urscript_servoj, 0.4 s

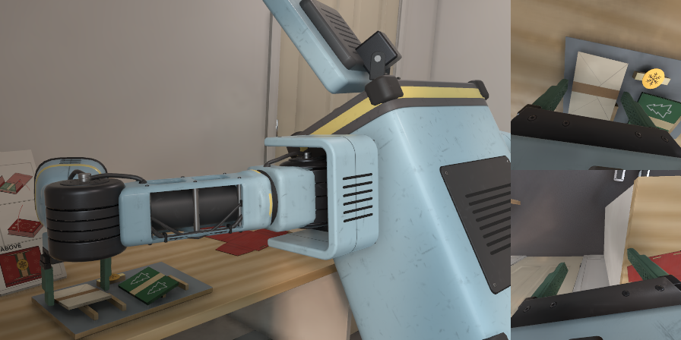R joints 130 62 -88 114 -83 97 -143, 464 -312 131, 0 -1 -100, -26 97 -1, 110. L joints 115 82 -88 107 88 -84 -155, 444 476 34, 2 -1 -100, 1 -100 1, 97. Torso joints 342. Base. Camera -446 826 450, 74 -65 -18, -66 -75 4
servoj([2.2603, 1.0898, -1.5386, 1.9933, -1.4505, 1.6911, -2.4898]) # right
rq_move(0) # right
servoj([2.0073, 1.4380, -1.5409, 1.8666, 1.5299, -1.4726, -2.6982]) # left
rq_move(29) # left
set_torso([0.342])
set_base([0.000, 0.000, 0.0000])

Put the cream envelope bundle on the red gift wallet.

rq_move(83) # left
